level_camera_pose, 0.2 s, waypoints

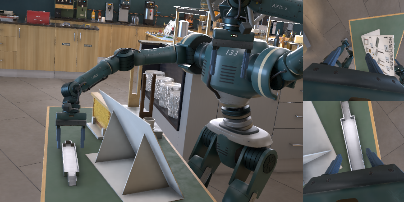R -253 538 1283, 10 92 -39, -97 0 -26, 74. L 237 172 1049, 1 100 0, -100 1 9, 76. Base. Camera 598, 2 26 97, 100 -9 0
R437634571510592461403500474074 L559543512501600500400501509076 B500500500

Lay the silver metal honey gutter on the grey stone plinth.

R437635571510591461403499474074
